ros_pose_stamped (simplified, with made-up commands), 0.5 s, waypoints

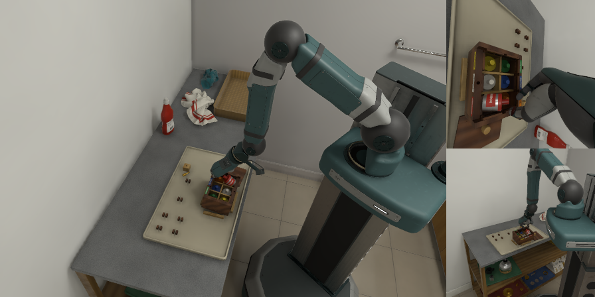R 228 -399 121, -38 -38 -84, 91 -34 -25, 10, tips 15 29 125, 15 65 126, 7 43 74. Base. Camera 810 160 1047, -51 -49 -70, -74 67 6
pose: {position: {x: 0.2283, y: -0.3990, z: 0.1212}, orientation: {x: 0.772, y: 0.572, z: -0.275, w: 0.041}}
gripper: {position: 0.0097}
thumb: {thumb_x: 0.0151, thumb_y: 0.0293, thumb_z: 0.1248}
index: {index_x: 0.0154, index_y: 0.0645, index_z: 0.1256}
middle: {middle_x: 0.0065, middle_y: 0.0435, middle_z: 0.0741}
base: {forward: 0.0000, left: 0.0000, turn_left: 0.000}

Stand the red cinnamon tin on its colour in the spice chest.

pose: {position: {x: 0.2304, y: -0.3867, z: 0.1247}, orientation: {x: 0.583, y: 0.751, z: -0.276, w: -0.139}}
thumb: {thumb_x: 0.0154, thumb_y: 0.0290, thumb_z: 0.1250}
index: {index_x: 0.0153, index_y: 0.0649, index_z: 0.1257}
middle: {middle_x: 0.0065, middle_y: 0.0435, middle_z: 0.0733}
